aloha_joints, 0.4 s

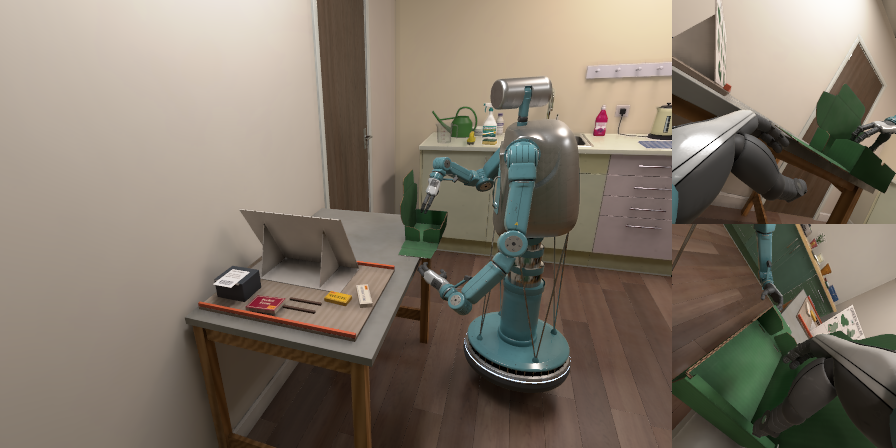R joints 35 22 -35 114 51 -80 -43, 452 -56 107, 29 2 -96, 4 100 3, 90, tips 15 -5 124, 21 99 125, 4 100 125. L joints 4 25 7 43 140 -86 -62, 357 300 -26, 16 -98 -7, -94 -13 -33, 54, tips 15 -12 124, 21 -81 125, 4 -81 125. Torso joints 283. Base. Camera 131 1803 771, 37 -86 -37, -93 -37 -6
[0.066, 0.429, 0.115, 0.757, 2.451, -1.493, -1.089, 0.56, 0.015, -0.012, 0.124, 0.021, -0.081, 0.125, 0.004, -0.081, 0.125, 0.612, 0.387, -0.614, 1.992, 0.893, -1.395, -0.755, 0.94, 0.015, -0.005, 0.124, 0.021, 0.099, 0.125, 0.004, 0.100, 0.125, 0.283, 0.000, 0.000, 0.000]

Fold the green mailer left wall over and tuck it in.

[0.064, 0.430, 0.115, 0.760, 2.452, -1.492, -1.088, 0.56, 0.015, -0.012, 0.124, 0.021, -0.081, 0.125, 0.004, -0.081, 0.125, 0.627, 0.291, -0.705, 1.876, 0.774, -1.330, -0.754, 0.93, 0.015, -0.005, 0.124, 0.021, 0.099, 0.125, 0.004, 0.100, 0.125, 0.283, 0.000, 0.000, 0.000]
